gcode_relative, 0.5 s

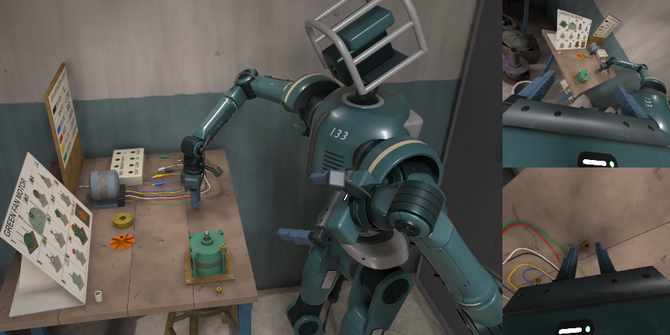R 372 -396 40, 1 0 -100, 42 91 0, 34. L 346 343 505, 39 -81 -43, -72 -56 40, 110. Base. Camera 653 940 973, -29 -81 -51, -94 34 0

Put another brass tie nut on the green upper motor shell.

T1 G91 G1 X-0.2 Y0.5 Z-12.9 A0.1 B0.5 C-0.7 S34.0
